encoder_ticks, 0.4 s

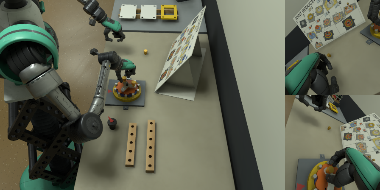R joints 28 34 -58 121 21 -70 32, 376 -2 79, 2 0 -100, 81 58 2, 27, tips 15 26 125, 23 68 125, 7 68 125, -10 40 66, -22 39 59. L joints 86 83 -114 127 43 -37 45, 396 257 100, 1 0 -100, -94 34 -1, 11, tips 17 -28 106, 17 -66 108, 6 -44 74, -10 -40 66, -21 -39 59. Torso joints 362. Base. Camera 141 -1041 1051, 21 67 -72, 95 -30 0
2367,2437,1384,3423,2291,1256,2407,27,15,26,125,23,68,125,7,68,125,-10,40,66,-22,39,59,3029,2996,754,3488,2541,1632,2565,11,17,-28,106,17,-66,108,6,-44,74,-10,-40,66,-21,-39,59,362,0,0,2048

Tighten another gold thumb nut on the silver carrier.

2540,2476,1325,3255,2880,1370,1671,16,15,33,124,23,64,125,7,63,125,-10,40,65,-22,39,59,3029,2996,754,3487,2542,1632,2564,11,18,-28,106,18,-66,107,6,-44,74,-10,-40,66,-21,-39,59,362,0,0,2048
